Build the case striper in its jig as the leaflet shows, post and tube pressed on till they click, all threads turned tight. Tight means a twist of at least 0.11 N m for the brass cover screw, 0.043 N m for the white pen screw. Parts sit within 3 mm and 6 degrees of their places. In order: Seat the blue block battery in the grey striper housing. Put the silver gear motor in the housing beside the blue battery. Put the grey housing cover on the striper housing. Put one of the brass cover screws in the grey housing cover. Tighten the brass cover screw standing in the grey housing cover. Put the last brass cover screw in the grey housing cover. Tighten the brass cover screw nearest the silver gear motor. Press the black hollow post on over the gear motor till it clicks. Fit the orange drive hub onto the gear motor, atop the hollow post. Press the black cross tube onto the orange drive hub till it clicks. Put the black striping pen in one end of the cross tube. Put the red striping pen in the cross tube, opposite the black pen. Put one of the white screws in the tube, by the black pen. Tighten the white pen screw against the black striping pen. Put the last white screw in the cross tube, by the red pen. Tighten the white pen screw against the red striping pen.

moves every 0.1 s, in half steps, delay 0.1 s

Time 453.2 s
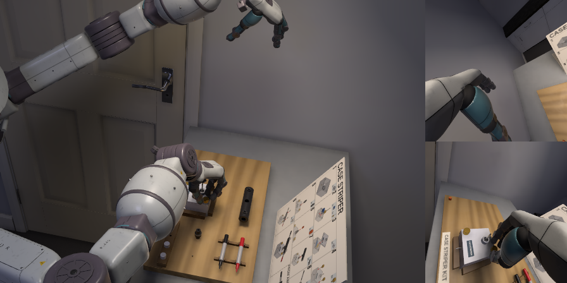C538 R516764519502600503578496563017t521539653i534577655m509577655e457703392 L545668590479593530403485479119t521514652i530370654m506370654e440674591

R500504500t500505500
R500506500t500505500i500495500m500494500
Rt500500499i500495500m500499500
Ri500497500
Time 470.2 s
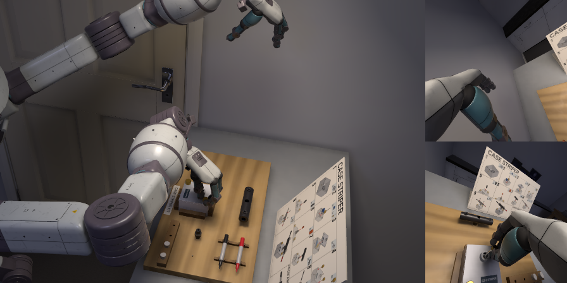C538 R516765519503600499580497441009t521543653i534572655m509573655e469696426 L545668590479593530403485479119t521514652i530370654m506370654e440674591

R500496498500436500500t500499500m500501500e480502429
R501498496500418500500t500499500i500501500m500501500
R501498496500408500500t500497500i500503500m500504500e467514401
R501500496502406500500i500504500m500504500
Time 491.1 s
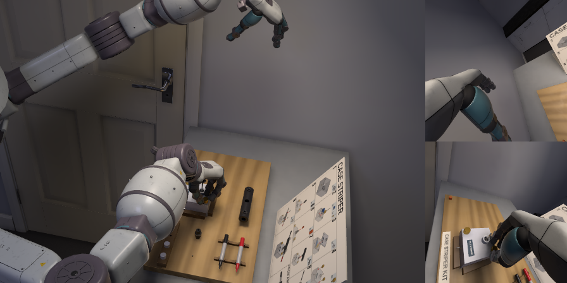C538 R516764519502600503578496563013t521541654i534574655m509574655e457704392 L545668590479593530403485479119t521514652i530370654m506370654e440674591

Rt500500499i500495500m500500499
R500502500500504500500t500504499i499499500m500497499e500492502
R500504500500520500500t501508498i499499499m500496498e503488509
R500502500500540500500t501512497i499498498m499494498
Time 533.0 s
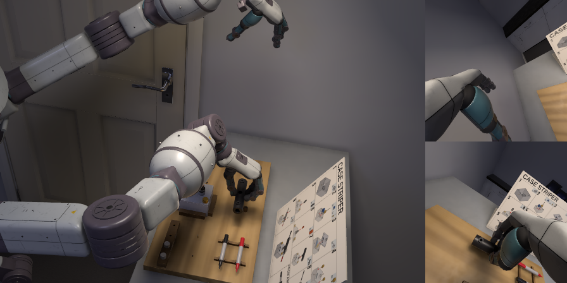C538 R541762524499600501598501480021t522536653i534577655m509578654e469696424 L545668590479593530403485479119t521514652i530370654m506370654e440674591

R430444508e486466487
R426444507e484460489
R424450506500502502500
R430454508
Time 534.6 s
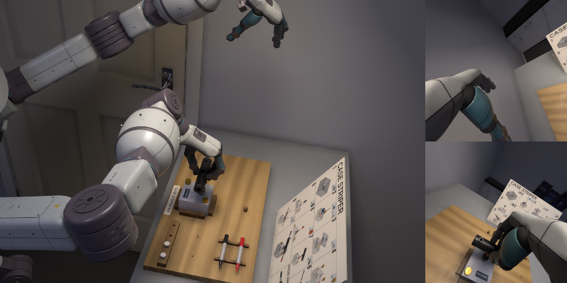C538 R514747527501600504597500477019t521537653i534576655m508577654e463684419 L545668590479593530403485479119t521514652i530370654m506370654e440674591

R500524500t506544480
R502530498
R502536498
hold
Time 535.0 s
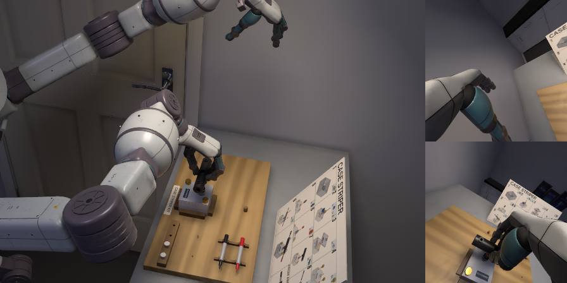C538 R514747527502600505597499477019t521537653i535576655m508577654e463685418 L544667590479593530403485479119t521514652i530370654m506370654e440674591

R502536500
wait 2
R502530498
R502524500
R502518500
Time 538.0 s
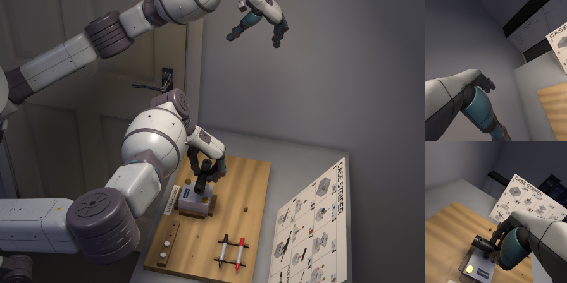C538 R514748528493600505597508478018t521537653i535576655m508577654e464686419 L545668590479593530403485479119t521514652i530370654m506370654e440674591

R498516500
R500514502
R500508500
hold
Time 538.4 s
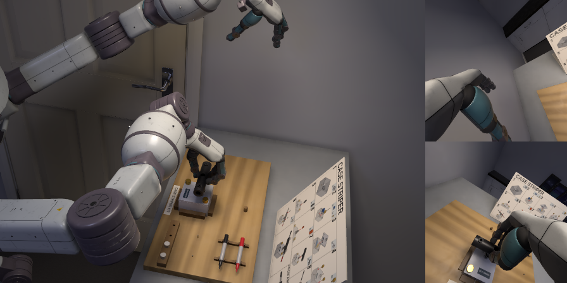C538 R514751528493600505597508478018t521537653i535576655m508577654e464687419 L545668590479593530403485479119t521514652i530370654m506370654e440674591

hold
R500500500
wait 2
R500502500
R500508500
R500512500
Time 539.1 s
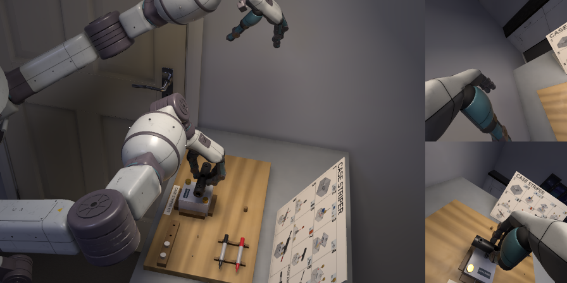C538 R514751528493600505597508478018t521537653i535576655m508577654e464687419 L545668590479593530403485479119t521514652i530370654m506370654e440674591

R500514500
R500514500
R500520500
R502526500
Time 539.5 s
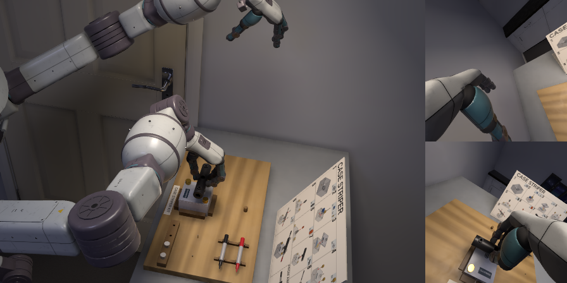C538 R514753528493600505597508478019t521537653i535576655m508577654e465688419 L545668590479593530403485479119t521514652i530370654m506370654e440674591

R502532500
R502536500
hold
hold
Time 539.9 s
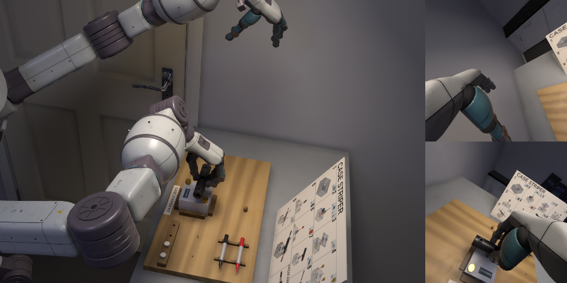C538 R514753528493600506597508478019t521537653i535576655m508577654e465689419 L544667590479593530403485479119t521514652i530370654m506370654e440674591

hold
R502524500e502502502
R502514498e500496502
R502502500e498494500
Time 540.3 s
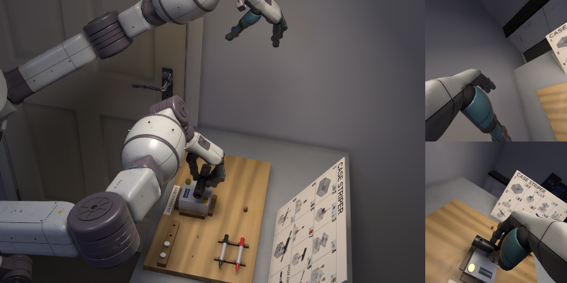C538 R514753528493600506597508478019t521537653i535576655m508577654e465689419 L544667590479593530403485479119t521514652i530370654m506370654e440674591

R500494500e498492502
R500492500
R500492500500500500500
hold
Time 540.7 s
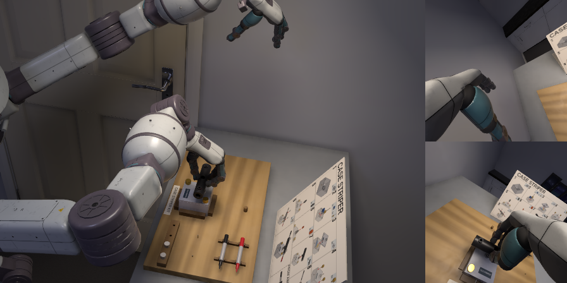C538 R514753528492600505597509478018t521537653i535576655m508577654e464687419 L545668590479593530403485479119t521514652i530370654m506370654e440674591

hold
hold
R500500500
R500504500
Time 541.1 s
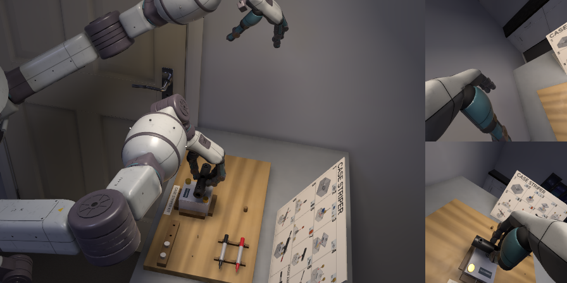C538 R514752528492600505597509478018t521537653i535576655m508577654e464687419 L545668590479593530403485479119t521514652i530370654m506370654e440674591

R500504500
R500502500
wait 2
R500504500t502523493i497488496m500489495
R500502500t501500500i500499500m500499500
Rt500499500i500501500m500501500
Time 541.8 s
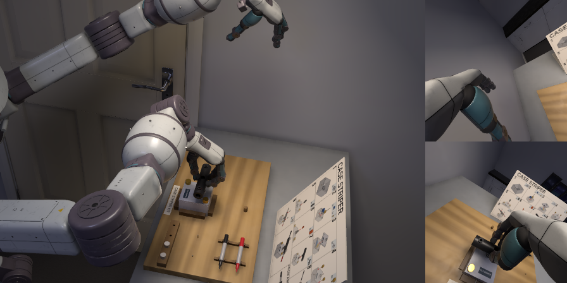C538 R514753528492600505597509478019t521537653i534576655m508577654e465688419 L545668590479593530403485479119t521514652i530370654m506370654e440674591

hold
Rt500501500i500501500m500501500
R500502500t500500499
Rt500497499i500505499m500505499
Rt500494500i499510499m500509500
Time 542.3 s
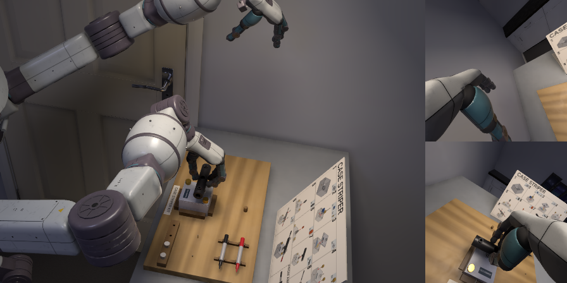C538 R514753528492600505597509478024t521534653i535578655m508579655e465688419 L545668590479593530403485479119t521514652i530370654m506370654e440674591

Ri499508499
Rt500498501i499503500m501502500
R500494500t500501500
R500484500499500496500m501498500
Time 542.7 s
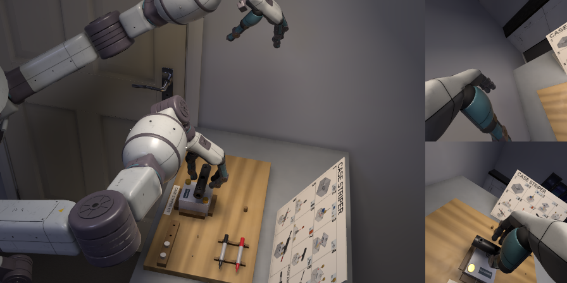C538 R514753528492600505597509478038t521529653i534587654m508587655e465688419 L545668590479593530403485479119t521514652i530370654m506370654e440674591

R498478502496500491500i500499500
R496478501492500488500
R498484502492500490500
R500492502
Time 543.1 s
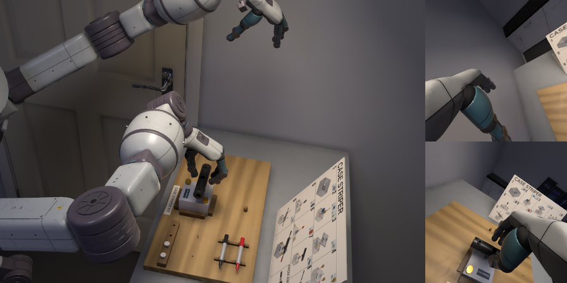C538 R514750528497600502597503478035t521530653i533585654m509585655e464685420 L545668590479593530403485479119t521514652i530370654m506370654e440674591

hold
hold
hold
Rt500499501i500502501m500499499
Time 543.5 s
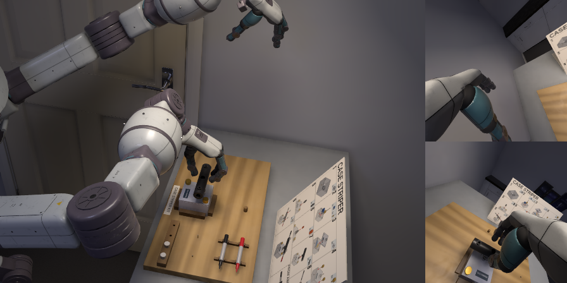C538 R514749528499600500598501478035t521530653i533585654m509585655e464684421 L545668590479593530403485479119t521514652i530370654m506370654e440674591

Rt500490502i498513503m499489493
Rt500475502i496528502m498474473
Rt501465500i492533499m499473454
Rt500467497i493529496m501486454
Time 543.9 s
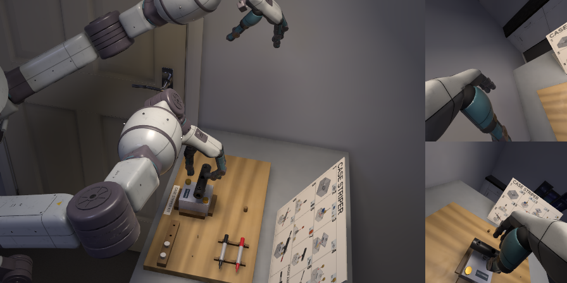C538 R514749528499600500598501478052t521513656i531607657m507564635e464684421 L545668590479593530403485479119t521514652i530370654m506370654e440674591

Rt500480496i492516496m501495469
Rm501499487
Rm500499495
Rm500500498
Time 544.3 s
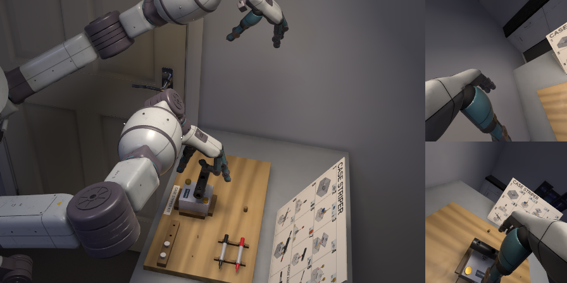C538 R514749528499600500598501478085t521486652i521629653m508555595e464684421 L545668590479593530403485479119t521514652i530370654m506370654e440674591

R504496491500500498500t500508501i500497501
R511492474t500512502i500494502e490494476
R516488456500502498500t500513501i500491502
R520488445498504498500t500511500i500490501
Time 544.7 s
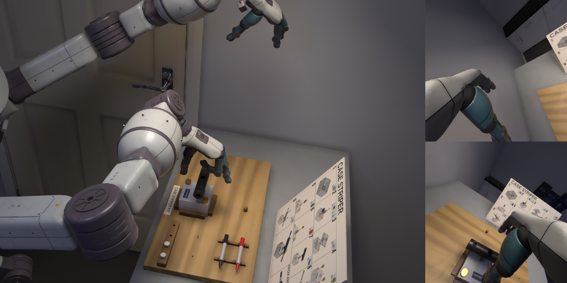C538 R516747524500600500597500478074t521496653i521625654m508555593e463684419 L545668590479593530403485479119t521514652i530370654m506370654e440674591

R523492441t500510500i500490500
R523496439498504498500t500510500i500491499e484504454
R523506439t500511500i500491500e484506454
R523516441498502498500t500511500i500490500e486514455
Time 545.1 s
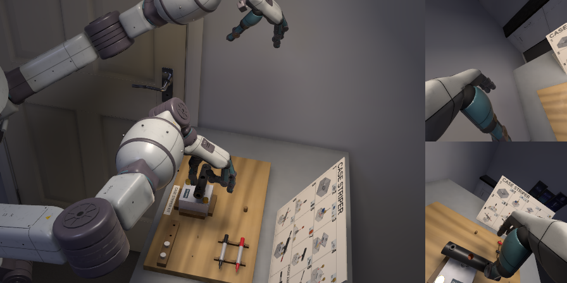C538 R520746512502600499597498475053t521509653i521611655m508555593e460684410 L545668590479593530403485479119t521514652i530370654m506370654e440674591

R523530443498502498500t500510500i500490500e489520459
R520542447500504498500t500509500i500489500e491524462
R519546451500504498500t500508500i500490500e492524466
R516550454t500508500i501489500e493526470
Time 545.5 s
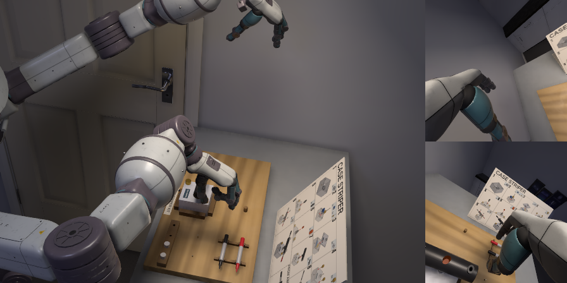C538 R525752501503600499596497473034t521521653i521597655m508555593e458688401 L545668590479593530403485479119t521514652i530370654m506370654e440674591

R516550458498502498500t500509500i501489500
R517546460t500509500i501489500
R515542462500502498500t500509500i500494500
R515538464500502498500t500503500i500494500
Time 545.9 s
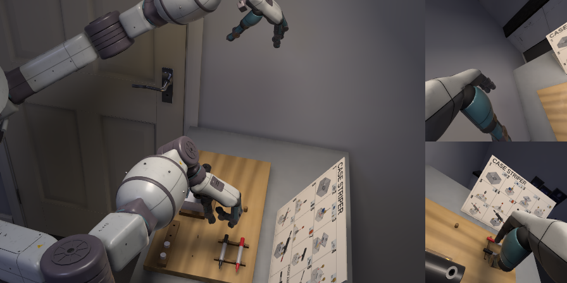C538 R528762492504600498596496472017t521532654i523584655m508555593e456693395 L545668590479593530403485479119t521514652i530370654m506370654e440674591

R512534470t500499500i500498500
R511532474498502498500t501508498i502490498m500500498e495512485
R508524479t500502500i500499500m500499500e497506493
R504510491t500505499i500495499m500500499
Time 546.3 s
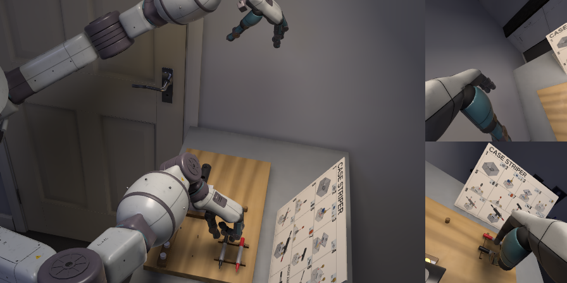C538 R530770486505600498595494471008t522538653i524577654m508555592e455698391 L545668590479593530403485479119t521514652i530370654m506370654e440674591

R500502498t499498501i499503501m500500501
hold
hold
R500504500
R498508502
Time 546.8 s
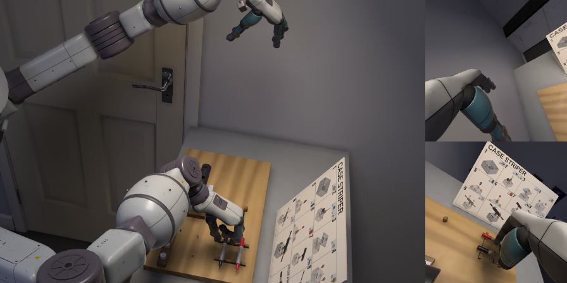C538 R531770485506600498595494471010t521536654i523579655m508554593e455698390 L545668590479593530403485479119t521514652i530370654m506370654e440674591

R498514502502500502500
R498516502
R500520500
R500522500
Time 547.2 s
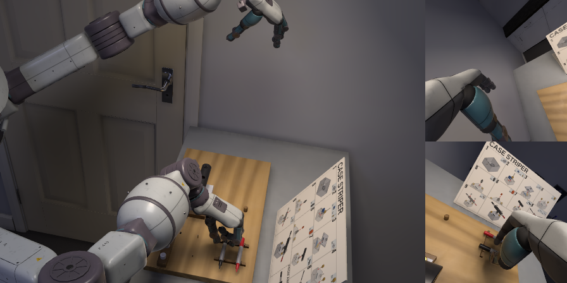C538 R530773485505600499595495471010t521536654i523579655m508554593e455699390 L545668590479593530403485479119t521514652i530370654m506370654e440674591

R500522500
R500520500
hold
hold
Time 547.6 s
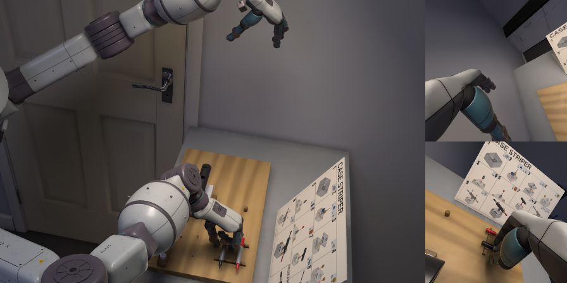C538 R530777485505600498595495471010t521536654i523579655m508554593e456702390 L545668590479593530403485479119t521514652i530370654m506370654e440674591

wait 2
Rt500504500i500497500
R500502500t500507500i501494500
Ri501494500
Rt500506500i501494500
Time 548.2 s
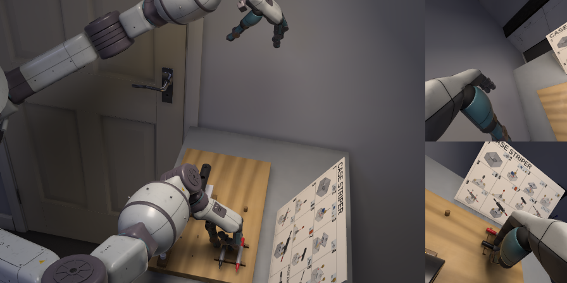C538 R530777485505600499595495470005t521540654i523577655m508554593e456702390 L545668590479593530403485479119t521514652i530370654m506370654e440674591

Rt500506500i500494500
Rt500502499i500498499
Rt501507497i501493497m500500498
Rt501513495i502487495m500499496
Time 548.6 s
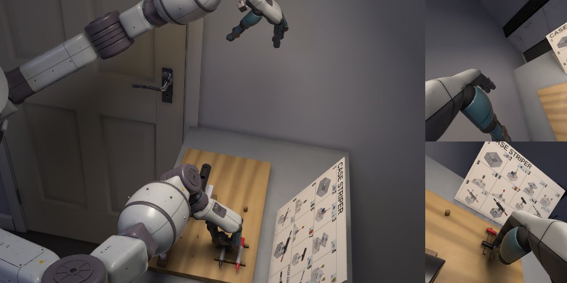C538 R530777485505600499595495470000t521544654i524572656m508554593e456702390 L545668590479593530403485479119t521514652i530370654m506370654e440674591

R500498500t502517494i503483494
R499486506m500500496e499486504
R497474516m500500496
R497466530m500500496
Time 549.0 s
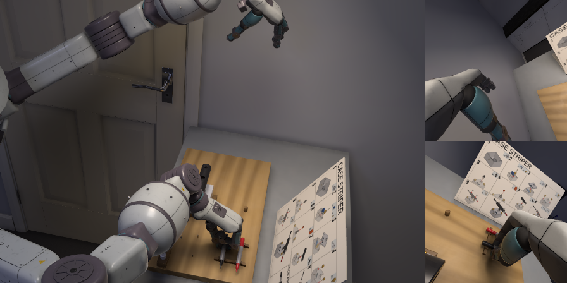C538 R530777486504600499595495470000t521545653i524571655m508554589e456701390 L545668590479593530403485479119t521514652i530370654m506370654e440674591

R494466542t502515495m500500496
R494462556e518478544
R492460566m500500496e519472550
R490454575e521466563
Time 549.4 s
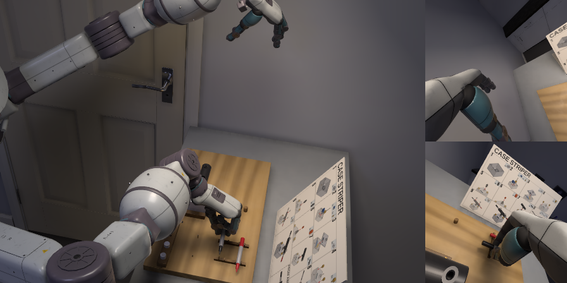C538 R529770494505600499595495470000t521545653i524571655m509554584e458697396 L545668590479593530403485479119t521514652i530370654m506370654e440674591

R490452579m500501497
R489450583
R489452585e519472573
R488452587m500501498e517470576
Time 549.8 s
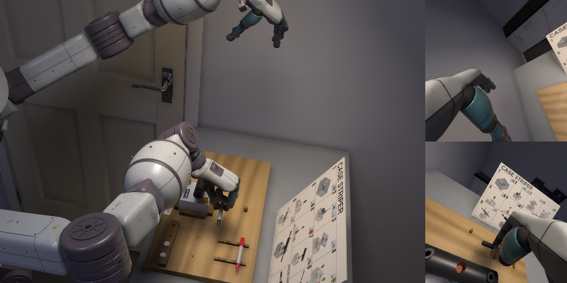C538 R527760510505600499595495471000t521545653i524571655m509555580e463692410 L545668590479593530403485479119t521514652i530370654m506370654e440674591

R488452589e514472578
R488458589e514476582
R489464592e511478583
R489476592e511486585
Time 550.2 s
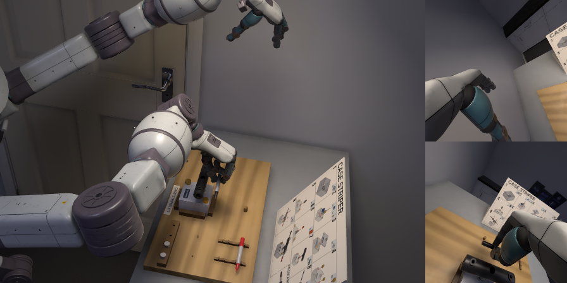C538 R525750528504600499595495471000t521545653i524571655m509556578e466686426 L545668590479593530403485479119t521514652i530370654m506370654e440674591

R487484593e509490587
R488494591e507494585
R488502587e506500580
R490508579e505506574
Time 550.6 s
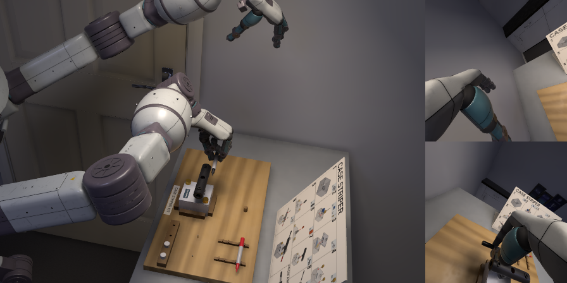C538 R522746547504600498595496470000t521545653i524571655m509556578e468683444 L545668590479593530403485479119t521514652i530370654m506370654e440674591

R491512570e502508565
R494516558502500498500e502510555
R494524544e503512541
R497530530
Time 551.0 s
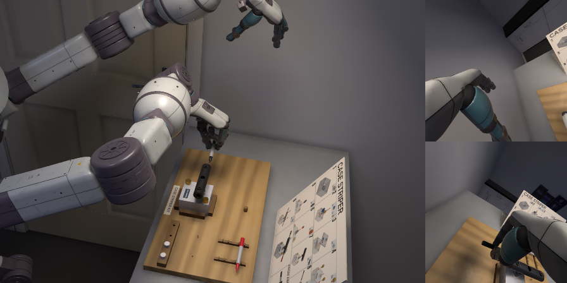C538 R521749562504600499595496470000t521545653i524571655m509556578e468685458 L545668590479593530403485479119t521514652i530370654m506370654e440674591

R497532518
R499522508
R500508502
hold
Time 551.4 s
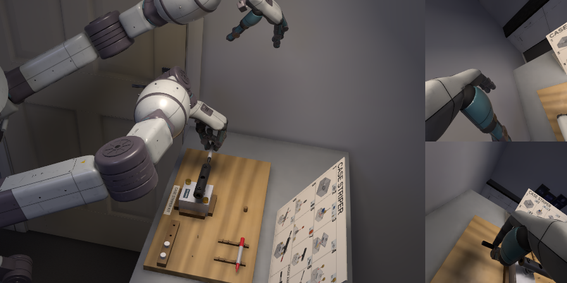C538 R520755566505600499595495470000t521545653i524571655m509556578e469688462 L545668590479593530403485479119t521514652i530370654m506370654e440674591

hold
hold
R501502496498502500500
R500504490496504501500
